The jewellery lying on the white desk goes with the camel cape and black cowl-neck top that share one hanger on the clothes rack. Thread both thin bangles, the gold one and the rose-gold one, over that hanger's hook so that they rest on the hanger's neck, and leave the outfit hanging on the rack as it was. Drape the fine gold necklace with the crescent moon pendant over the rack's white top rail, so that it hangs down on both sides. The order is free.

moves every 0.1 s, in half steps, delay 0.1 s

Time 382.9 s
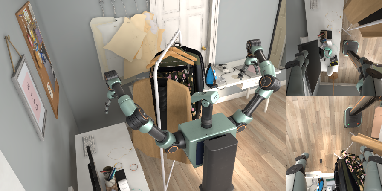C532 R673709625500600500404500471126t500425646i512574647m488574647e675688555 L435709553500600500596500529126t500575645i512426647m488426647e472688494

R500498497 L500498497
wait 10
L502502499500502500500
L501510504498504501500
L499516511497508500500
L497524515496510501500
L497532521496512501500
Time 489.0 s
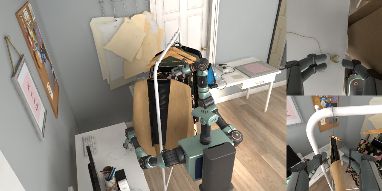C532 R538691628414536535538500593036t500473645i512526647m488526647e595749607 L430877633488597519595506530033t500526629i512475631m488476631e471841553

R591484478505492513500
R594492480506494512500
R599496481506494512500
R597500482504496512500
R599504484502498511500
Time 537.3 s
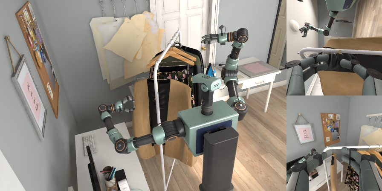C532 R587632620406515532532499595036t500473645i512526647m488526647e636700620 L460731596597501525500600499026t500522630i512480630m488478631e441760517

hold
hold
hold
hold
hold
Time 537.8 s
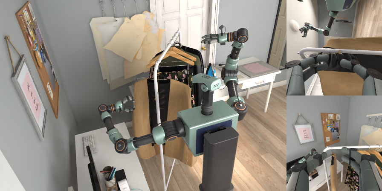C532 R587632620406515532532499595036t500473645i512526647m488526647e636700620 L460731596597501525500600499026t500522630i512480630m488478631e441760517

done
